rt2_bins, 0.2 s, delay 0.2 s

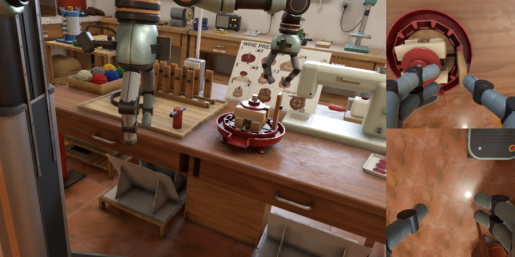R 246 -272 278, 0 -9 -100, -5 99 -9, 54, tips 0 -36 145, 12 35 146, -12 35 146. L 575 297 228, -2 2 -100, 87 -49 -2, 27, tips 0 23 145, 12 -21 147, -12 -21 146. Base. Camera 345 -691 470, -3 91 -41, 99 6 8

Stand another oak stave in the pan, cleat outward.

0 128 128 128 128 128 128 144 128 128 128 128 128 128 128 128 128 115 151 131 127 129 50 189 128 129 129 128 128 128 128 128 128 128 128 128
